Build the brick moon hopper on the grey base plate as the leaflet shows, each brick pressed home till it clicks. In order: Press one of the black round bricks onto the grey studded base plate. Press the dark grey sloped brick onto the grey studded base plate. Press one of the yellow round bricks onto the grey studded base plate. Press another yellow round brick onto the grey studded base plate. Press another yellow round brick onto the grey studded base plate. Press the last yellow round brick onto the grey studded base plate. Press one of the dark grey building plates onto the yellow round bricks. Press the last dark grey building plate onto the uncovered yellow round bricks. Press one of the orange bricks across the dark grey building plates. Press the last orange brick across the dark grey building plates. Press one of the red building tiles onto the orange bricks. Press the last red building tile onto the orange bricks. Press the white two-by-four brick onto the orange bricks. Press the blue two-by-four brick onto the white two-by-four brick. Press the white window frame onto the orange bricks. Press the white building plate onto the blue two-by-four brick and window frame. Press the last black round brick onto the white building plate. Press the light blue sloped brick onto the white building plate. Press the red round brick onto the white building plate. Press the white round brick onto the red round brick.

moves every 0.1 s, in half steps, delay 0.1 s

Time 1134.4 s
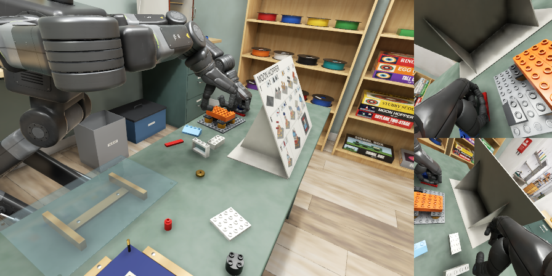C529 R515570413501600499598499518024t517519606i516574608m506543574r490540566l478539559e457520333 L544604494500600499412500548000t517461606i520449607m506456569r490459561l479460555e462524547

L503510495t501497498i500503499m500500499r500499499l500500499
L516510491m500500498r500499498l500499498e519514475
L529510489t501496499m500500497r500499498e525518466
L535508489r500499498l500499498e525528464
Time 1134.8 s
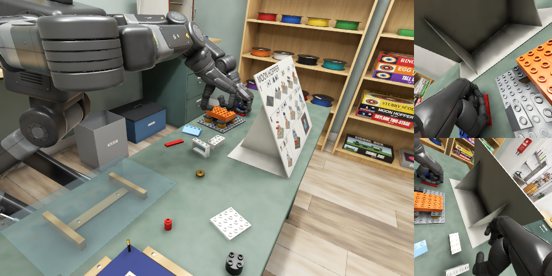C529 R515570413501600499598499518024t517519606i516574608m506543574r490540566l478539559e458520333 L546604493500600499412501548000t517461605i520451606m506456567r490458560l478460554e464525545

L533508488m500499498
L522508490r499500499
L512500492
L501498494r500500499
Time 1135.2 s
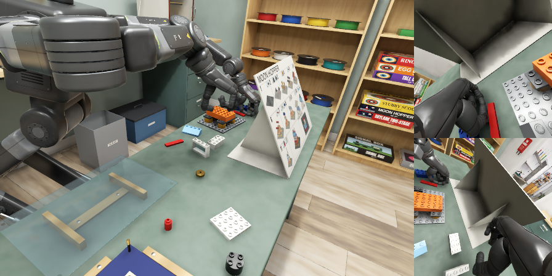C529 R515570413500600499598500518024t517519606i516574608m506543574r490540566l478539559e458520333 L553606491499600499412500548000t517460606i520450607m506455565r490458558l478459552e468528540

L497496495
L496488497
L496476497
L495462497t500500499i499498499m500501502r500501502l501501501
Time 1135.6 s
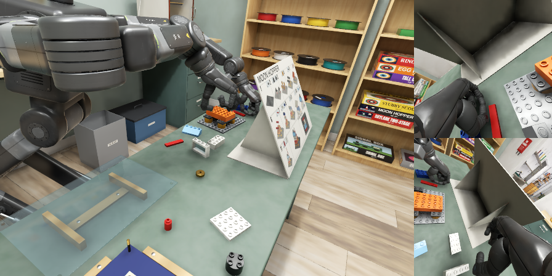C529 R515570413501600499598499518024t517519606i516574608m506543574r490540566l478539559e457520333 L554604491500600499412500548000t517460606i520450607m506455565r490458557l478459552e468528539

L495458497t500507501i498489501m500501505r500501504l501502503
L495470497t500512501i498484500m500501508r500503505l501502506
Lt500512501i498486501r500501506
Lm500500505
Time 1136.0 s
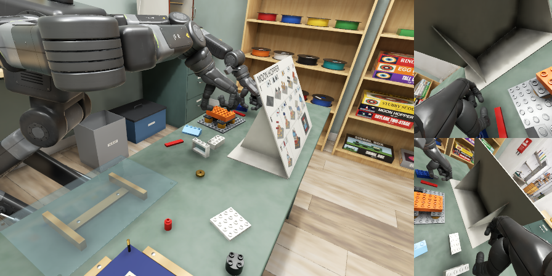C529 R515570413501600499598499518024t517519606i516574608m506543574r490540566l478539559e457520333 L554598491500600499412500548007t517469607i518437608m507457571r490460562l479461557e467525540

Lr500499503l500500502
hold
L496496497
L496490497
L496474497500494498500
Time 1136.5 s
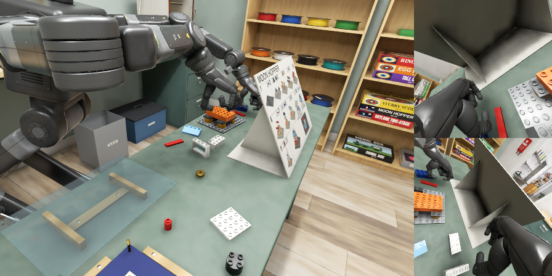C529 R515570413501600499598500518024t517519606i516574608m506543574r490540566l478539559e457520333 L554597491500600500412500548014t517474607i517432608m507457575r490459566l479461559e467524540

L495456497500486500500e499472496
L494450499502472500500e502462490
L493460496502456500500e506458481
L493478496502444500500e508474479
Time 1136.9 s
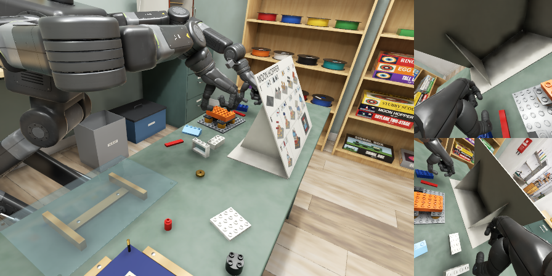C529 R515570413501600499598500518024t517519606i516574608m506543574r490540566l478539559e457520333 L554590492500600499408500539014t517474607i517432608m507457575r490459566l479461560e466518540

L495490497500436500500e513492476
L496500497500432500500
L496498497500432500500
L495500497500432500500
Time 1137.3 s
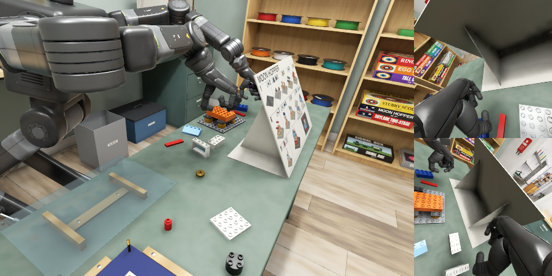C529 R515570413501600499598500518024t517519606i516574608m506543574r490540566l478539559e458520333 L554587492500600500400500498014t517474607i517432608m507457575r490459566l479461560e468512536

L495500497500432500500
L495502497500434500500e528508442
L495502497500436500500
L495500497502444500500
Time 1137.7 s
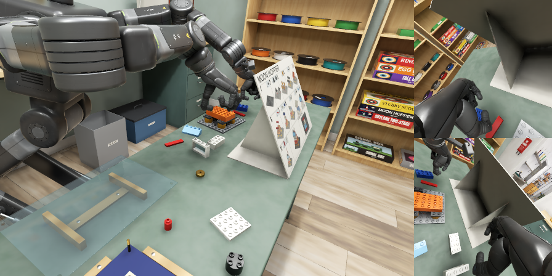C529 R515570413501600499598499518024t517519606i516574608m506543574r490540566l478539559e458520333 L553587491500600500412500453014t517474607i517432608m507457575r490459566l479461560e472511527

L495504497502458500500
L496508497500474500500
L496518499
L496520499
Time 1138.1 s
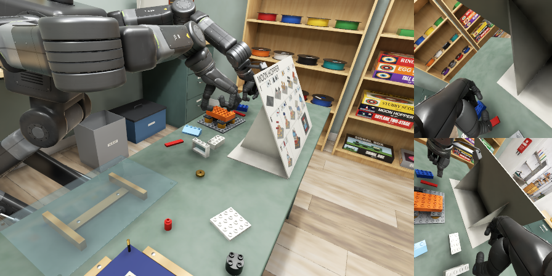C529 R515570413501600499598500518024t517519606i516574608m506543574r490540566l478539559e458520333 L553588491500600500430500428014t517474607i517432608m507457575r490459566l479461560e475513519

L496516497
L496510497
hold
hold
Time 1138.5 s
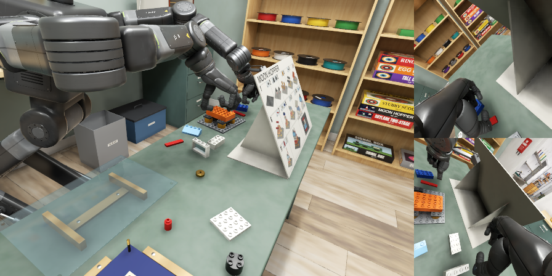C529 R515570413501600499598500518024t517519606i516574608m506543574r490540566l478539559e458520333 L553591491500600500431500428014t517474607i517432608m507457575r490459566l479461560e475514519

hold
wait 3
L496492497t500495500i501505500
L496482499e501496496
L494464499500508500500i501505500
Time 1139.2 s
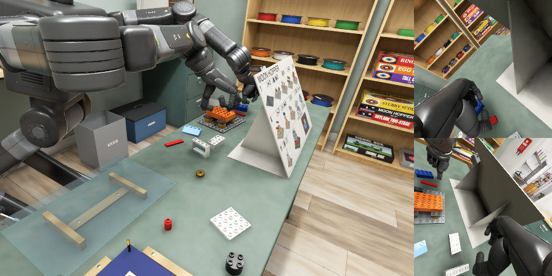C529 R515570413501600499598500518024t517519606i516574608m506543574r490540566l478539559e458520333 L553590491500600500431500428011t517471607i518435608m507457575r490459566l479461560e475514519

L492452498500520500500i500505500
L487456502500538500500i500505500
L485470503500552500500t500498500i500505500
L481486502500560500500t500497500i501505500e474494558
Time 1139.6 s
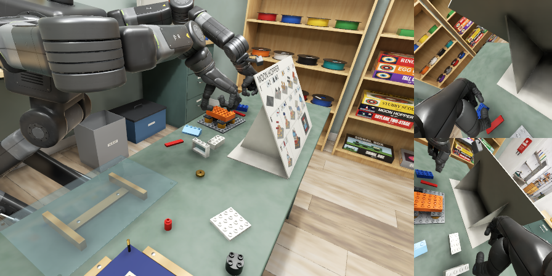C529 R515570413501600499598499518024t517519606i516574608m506543574r490540566l478539559e458520333 L551582492500600500419500442004t517468607i518441608m507457575r490459566l479461560e473509524

L481494502500566500500t500496500i501505500
L479500502500568500500t500496499i501506499
L479500502500568500500t500497499
L479502502500566500500t500497500e476524550
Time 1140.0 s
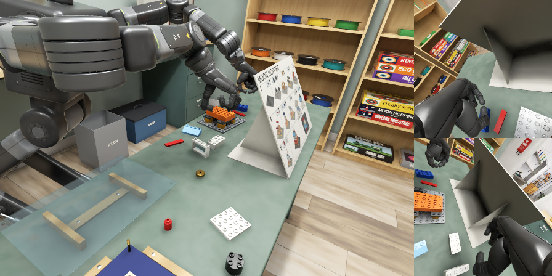C529 R515570413501600499598500518024t517519606i516574608m506543574r490540566l478539559e458520333 L548581492500600500401500484000t517464607i519447608m507457575r490459566l479461560e466507536

L481502502500566500500t500497500i500501500e475522544
L481500502498564500500t500496500e480526537
L481502502498562500500t500495500
L484516501500548500500t500499499
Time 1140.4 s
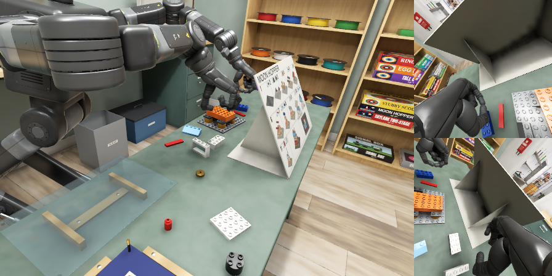C529 R515570413501600499598499518024t517519606i516574608m506543574r490540566l478539559e457520333 L545581493500600500404500529000t517461607i519448608m507457575r490459566l479461560e461510546

L488530500500534498500t500498498i500503498m500500498r500500498l500500499
L490548498500518500500m500500497r500500497l500500498
L492558498500508500500m500500497l501500497
L495550497t501498499m500500497r500500497
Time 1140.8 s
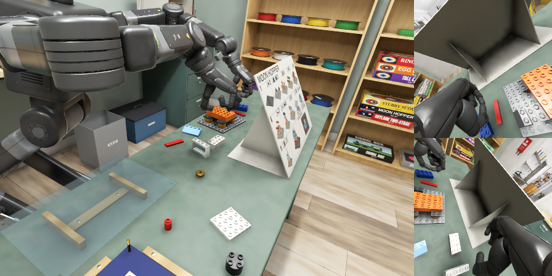C529 R515570413501600499598500518024t517519606i516574608m506543574r490540566l478539559e457520333 L543588494500600499412500548000t517460606i519449607m507457572r490459564l479461558e460516549

L495532497m500500497l500499498
hold
Lm500500498r499499499l500499499
L496500497
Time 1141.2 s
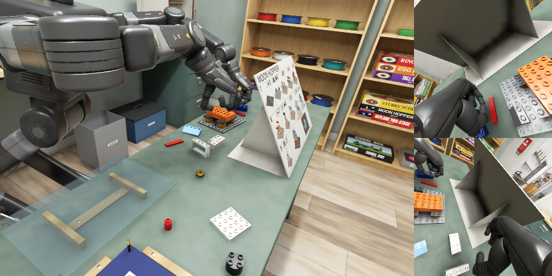C529 R515570413501600499598499518024t517519606i516574608m506543574r490540566l478539559e457520333 L543593494500600499413500548000t518460606i519449607m507456569r490459561l479460556e460520549

hold
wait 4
L496514497e508510491
L496528497
L495540497
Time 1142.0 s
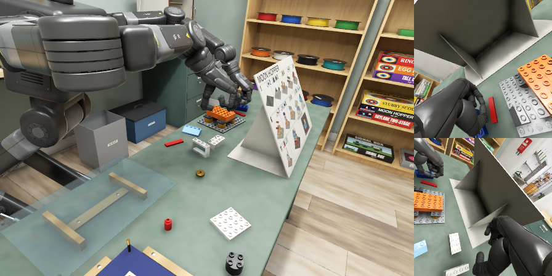C529 R515570413501600499598499518024t517519606i516574608m506543574r490540566l478539559e457520333 L543595494500600499413500548000t518460606i519449607m507456568r490459561l479460555e461520549

L495542497t500499499
L495538497
L495528497
L495522497
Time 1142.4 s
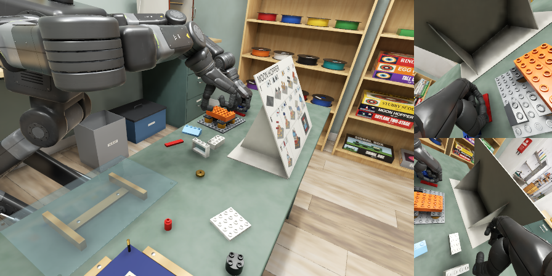C529 R515570413501600499598500518024t517519606i516574608m506543574r490540566l478539559e457520333 L543602494500600499413500549000t517461606i519449607m507456568r490459561l479460555e462523547

L495518497
L499512496
L503510495t501496498i501502499m500500499r500500499l500500499
L516510491m500499498r500499498l500499498
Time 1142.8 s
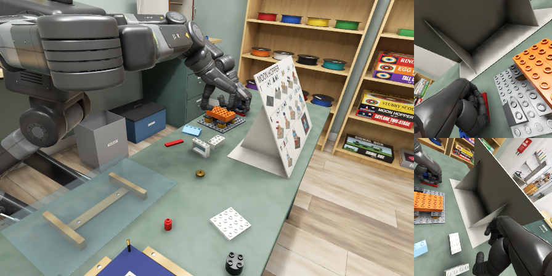C529 R515570413501600499598499518024t517519606i516574608m506543574r490540566l478539559e457520333 L544604494501600499413501548000t517461605i520450606m507457568r490459561l479460555e463525547

L529510489r500499497
L535508487i500503500m500499498l500499498
L533508488
L522508490m500500498
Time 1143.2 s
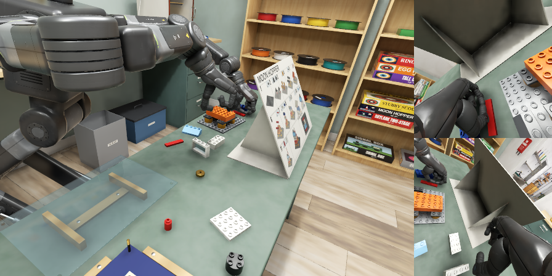C529 R515570413501600499598500518024t517519606i516574608m506543574r490540566l478539559e458520333 L551605492500600499412501548000t518461605i520450606m507455566r490458558l478459553e466527543

L512502492t500495499r500500499
hold
L497496495
L495488497e505500493
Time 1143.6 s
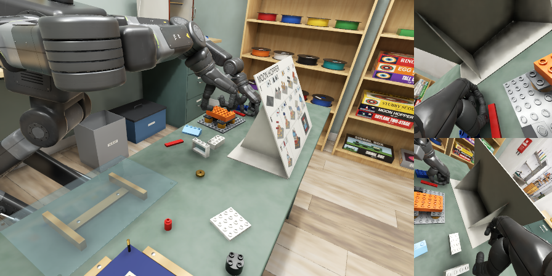C529 R515570413501600499598499518024t517519606i516574608m506543574r490540566l478539559e457520333 L554605491500600499413500548000t517460606i520450607m507455564r490458557l478459552e468529540

L496476497i500503498
L496462497t501500499i500498499m500500502r500500502l501501501
L495458497t500507500i498489500m499500506l500500503
L495472497t500512501i498484500m499501506r500500505l500501504
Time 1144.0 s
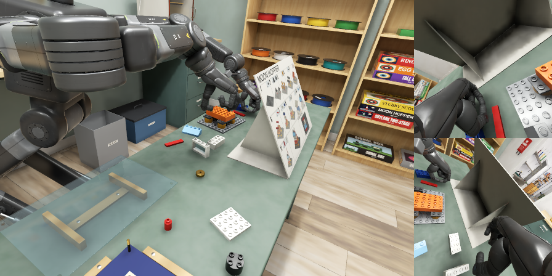C529 R515570413501600499598500518024t517519606i516574608m506543574r490540566l478539559e457520333 L554600491500600499413500548000t517461606i519448607m507456565r490458558l478459553e468526540

L495488497t500512501i498486501r500501503l500501503
Lm500500502r500501503l500500503
Lm500500502r500500502l500500502
Lm500500504r500500502
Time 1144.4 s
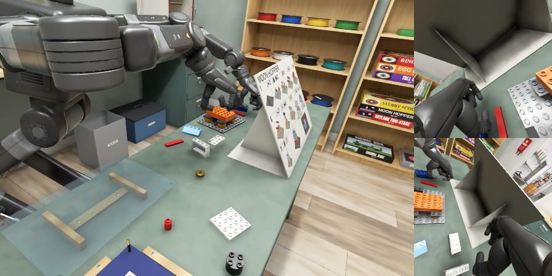C529 R515570413501600499598500518024t517519606i516574608m506543574r490540566l478539559e457520333 L554598491500600499413500549014t517473607i517433608m506456571r490459563l478460557e467524540

L495496497r500500502
L495490497
L496474497500494500500r500500502l501501501
L496456497500486500500r500501501
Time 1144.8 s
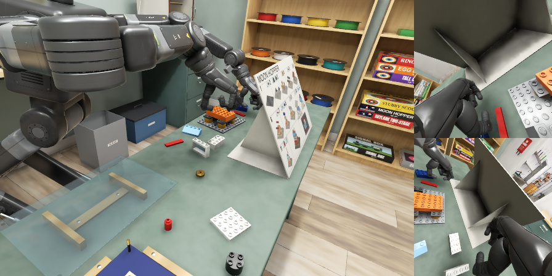C529 R515570413501600499598500518024t517519606i516574608m506543574r490540566l478539559e457520333 L554596491500600499412500548014t518474607i517432608m506457574r490459565l478460558e467524541

L495450497502472500500r500501501
L493460496502456500500e506456481
L495476497502444500500e509462473
L495490497500436500500e513488474
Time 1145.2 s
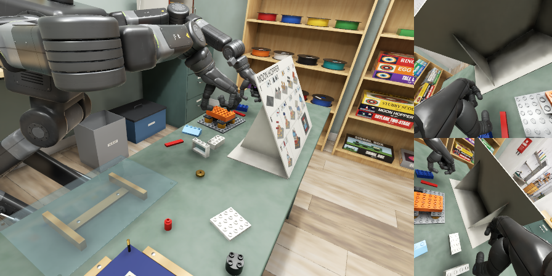C529 R515570413501600499598499518024t517519606i516574608m506543574r490540566l478539559e457520333 L553588491500600500404500527014t518474607i517432608m506457574r490460566l479461559e466516540

L495500497500432500500e518502469
L496500497500432500500
L495502497500432500500
L495500497500432500500
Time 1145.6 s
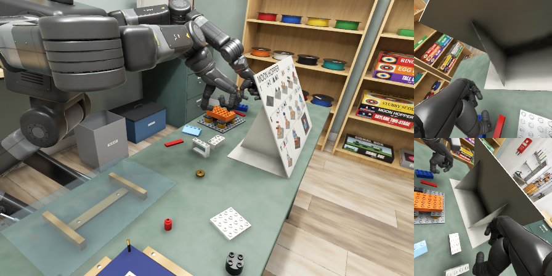C529 R515570413501600499598500518024t517519606i516574608m506543574r490540566l478539559e458520333 L553587491500600500402500482014t518474607i517432608m506457574r490460566l479461559e469512534

L495500497500432500500
L496500497502434500500
L495502497502444500500e521510445
L495504497500460500500
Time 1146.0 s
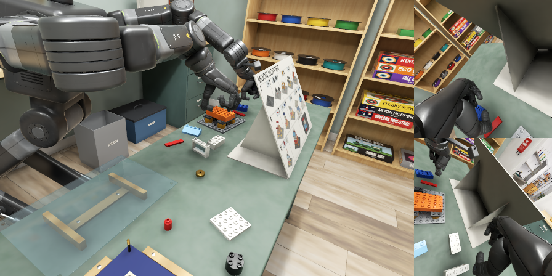C529 R515570413501600499598500518024t517519606i516574608m506543574r490540566l478539559e458520333 L553587491500600500420500439014t518474607i517432608m506457574r490460566l479461559e473512525

L496508497500474500500
L496518499
L496522499
L496516499
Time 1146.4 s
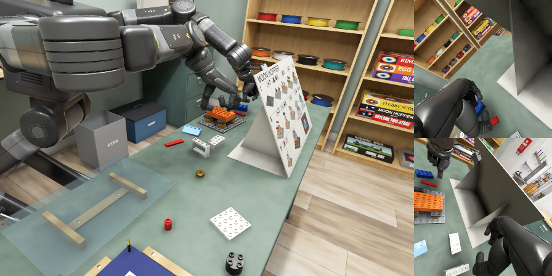C529 R515570413501600499598499518024t517519606i516574608m506543574r490540566l478539559e458520333 L553589491500600500431500428014t518474607i517432608m506457574r490460566l479461559e475513519

L496510497
hold
hold
hold
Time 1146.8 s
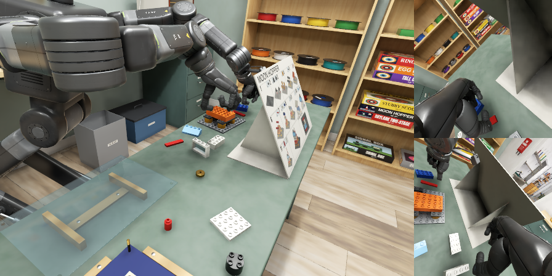C529 R515570413501600499598500518024t517519606i516574608m506543574r490540566l478539559e458520333 L553591491500600500431500428014t518474607i517432608m506457574r490460566l479461559e475514519

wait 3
L496492499t500495500i501505500
L496482499
L494464499500508500500i500506500
L492452498500520500500i500505500
L488454500500538498500t500499500i500505500
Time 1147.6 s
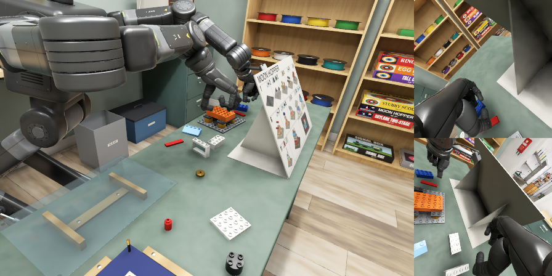C529 R515570413501600499598500518024t517519606i516574608m506543574r490540566l478539559e458520333 L553588491500600500429500429008t518469607i518437608m506457574r490460566l479461559e475513520

L483468503500552500500t500498499i501506499e475482554
L481484504500562500500t500497499i501506499
L481494502500566500500t500496500i501505500
L482498500500566500500i500505500
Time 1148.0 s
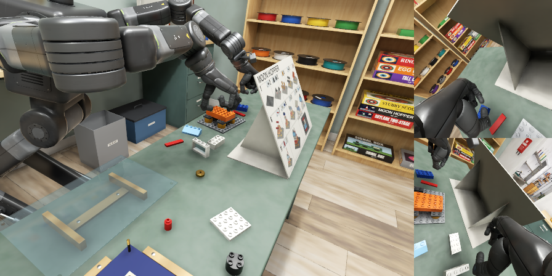C529 R515570413501600499598500518024t517519606i516574608m506543574r490540566l478539559e458520333 L550581492500600500410500456002t518467606i519444608m506457574r490460566l479461559e469507530

L479500502500568500500t500497500i500504500e473518556
L479502502500568500500t500497500e474520550
L479502502500568500500t500496500e477522542
L479504502500564500500t500496500
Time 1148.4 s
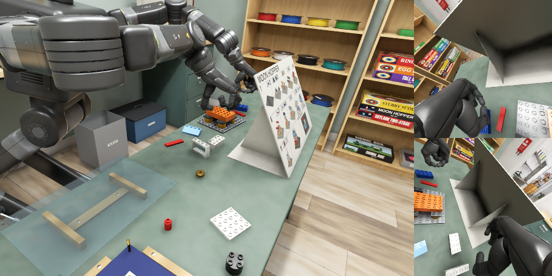C529 R515570413501600499598499518024t517519606i516574608m506543574r490540566l478539559e457520333 L547580493500600500400500501000t518463607i519448608m506457574r490460566l479461559e463509542

L483502503498560500500t500495500
L485514503498548500500t500499499i500502499
L488528500500534500500t501498498i501504498m500500498r500500498l500500499
L491548496500518500500m500500497r500500497l500500498
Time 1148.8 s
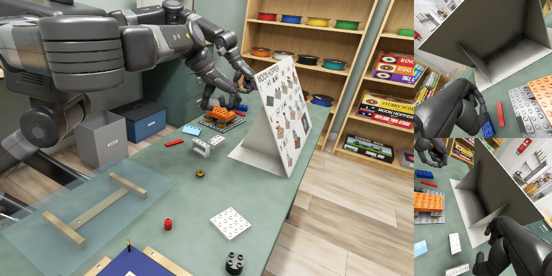C529 R515570413501600499598499518024t517519606i516574608m506543574r490540566l478539559e458520333 L544582494500600499409500541000t517460607i519448608m506457574r490460566l479461559e459514549

L493558496t500498498m500500497r500500497l501500497
L494550499m500500497r500500497e512524490
L495532497m500500497r500499498l500499498e510516490
Lr500499498e507514493
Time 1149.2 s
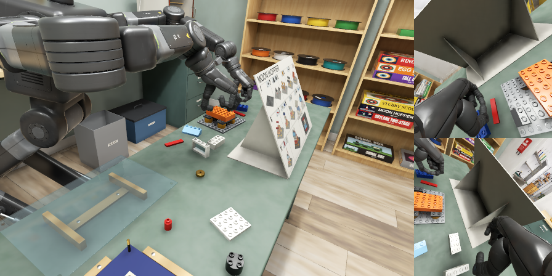C529 R515570413501600499598500518024t517519606i516574608m506543574r490540566l478539559e457520333 L543592494500600499412500548000t518461606i520449608m506457571r490460563l479461556e460519549

L495506497
hold
hold
Li500501499
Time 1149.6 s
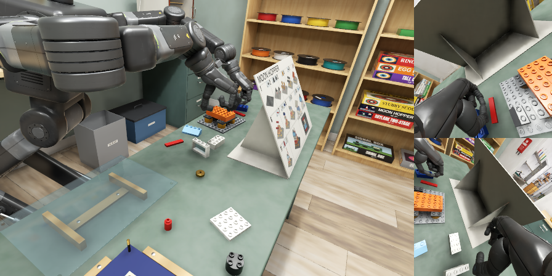C529 R515570413501600499598500518024t517519606i516574608m506543574r490540566l478539559e457520333 L543593494500600499412500548000t517461606i520450608m506456569r490459561l478460555e461519549

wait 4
L496514497
L496528497
L495540497
L495542497
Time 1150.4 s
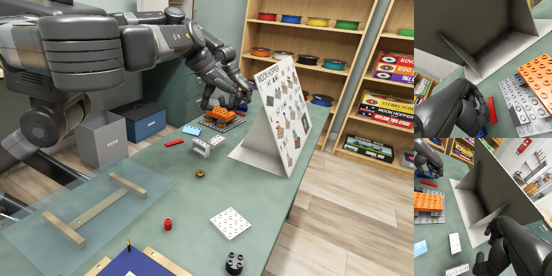C529 R515570413501600499598499518024t517519606i516574608m506543574r490540566l478539559e457520333 L543596494500600499412500548000t517461606i519449608m506456569r490459561l478460555e461521548

L495538497t500498499
L495528497
L495522497
L496518497
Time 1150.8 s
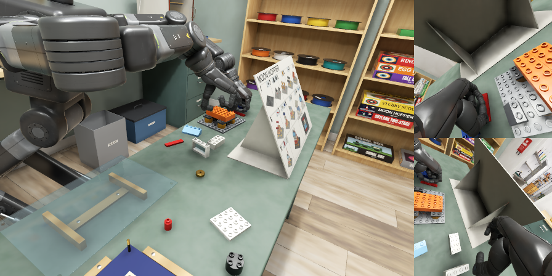C529 R515570413501600499598500518024t517519606i516574608m506543574r490540566l478539559e457520333 L543603494500600499412500548000t517461606i519449608m506456569r490459561l478460555e462524547

L499512496
L503510495502500500500t500497499i500502500
L516510491i501502499m500499498r500499498l501500499
L529510489t501496498l501499498
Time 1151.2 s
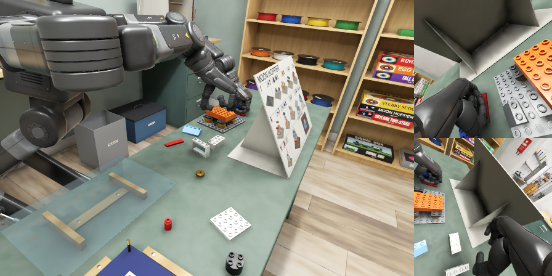C529 R515570413501600499598499518024t517519606i516574608m506543574r490540566l478539559e458520333 L544604493501600499412501548000t517461606i520450606m506457569r490459561l478460555e463525547

L535510489i500503499m500500497r500499498
L533508488t501496499m500500498r500499498l500499498e526524462
L522508490
L512502492l500500499
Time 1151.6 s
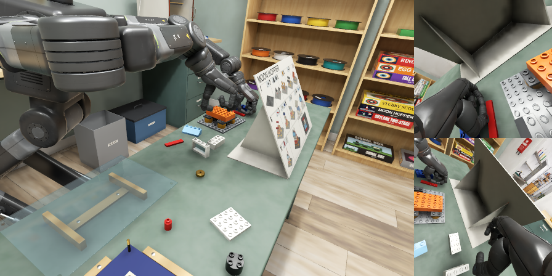C529 R515570413501600499598500518024t517519606i516574608m506543574r490540566l478539559e458520333 L551605492500600500412500548000t518461605i519450607m506456566r490458558l479459553e467528541

L503498496m500500499
L496496497
L495488497
L495476497
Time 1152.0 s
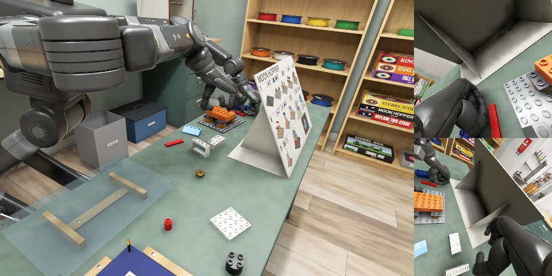C529 R515570413501600499598499518024t517519606i516574608m506543574r490540566l478539559e458520333 L554605491500600500412500548000t518461606i519450607m506456565r490458558l478459552e468528539

L496464497t500500499i500498500m500500502r500501502l501500501
L496458497t500507501i499489501m500502504r500502503l500500503
L495470497t500511501i498484501m500500506r500502507l500501504
Lt500511501i498486500m500500504
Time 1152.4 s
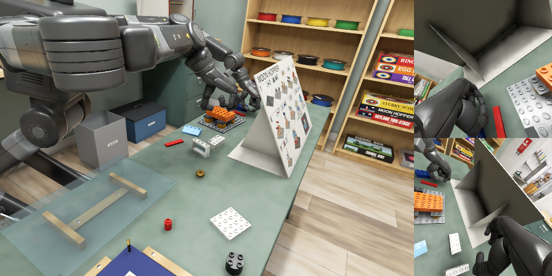C529 R515570413501600499598499518024t517519606i516574608m506543574r490540566l478539559e458520333 L554599491500600500412500548000t518462606i519447607m506456566r490459559l479459553e467526540

Lt500507500m500499506l500501502
L496500497r500500502l500500502
Lm500500503l500500502
L495496497
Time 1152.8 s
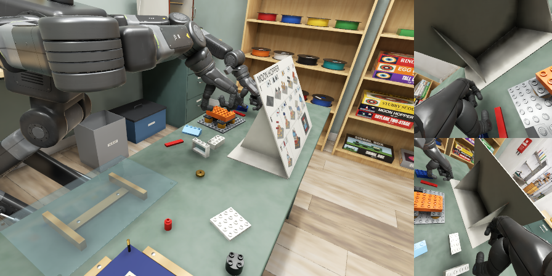C529 R515570413501600499598500518024t517519606i516574608m506543574r490540566l478539559e458520333 L554598491500600500412500548013t518473607i517433607m506456573r490460565l478460557e467525541

L495490497l501501502
L496474497500494500500
L496456497500486500500l500501501e501476494
L495452497500472500500
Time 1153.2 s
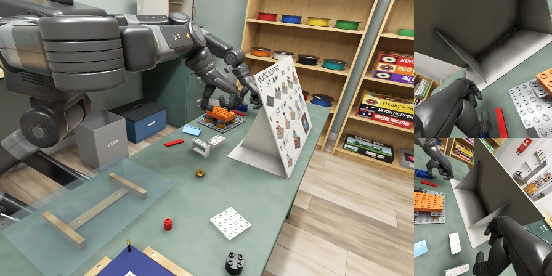C529 R515570413501600499598500518024t517519606i516574608m506543574r490540566l478539559e458520333 L554595491500600500412500547014t518473606i517432607m506456574r490460566l479461559e467524541

L493460495502456500500
L493478496502444500500
L495490497500436500500
L496498499500434500500e518504471
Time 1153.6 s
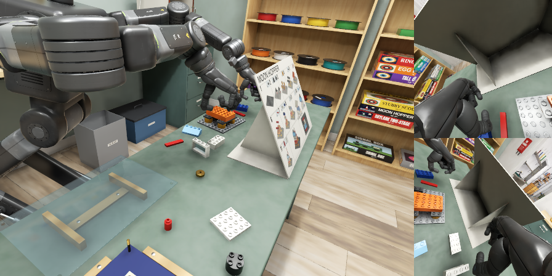C529 R515570413501600499598499518024t517519606i516574608m506543574r490540566l478539559e457520333 L553587491500600500402500522014t518473607i517432607m506456574r490460566l478461560e467514539

L496500497500432500500
L495502497500430500500
L495500495500430500500
L495500497502434500500
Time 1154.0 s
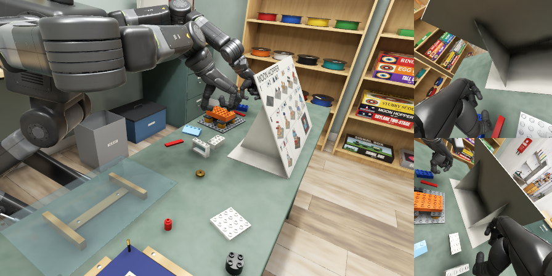C529 R515570413501600499598500518024t517519606i516574608m506543574r490540566l478539559e458520333 L553587491500600500403500475014t518473607i517432607m506456574r490460566l478461560e470512533

L495500497502436500500e524508441
L495502497500446500500
L495502497500460500500
L496510499500474500500
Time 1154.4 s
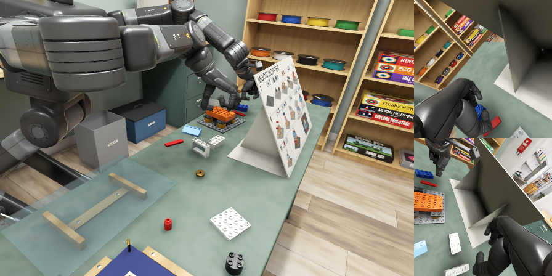C529 R515570413501600499598499518024t517519606i516574608m506543574r490540566l478539559e458520333 L553587491500600500423500437014t518473607i517432607m506456574r490460566l478461560e474512522

L496518499
L496520499502496500500
L496516499
L496510497500500500500
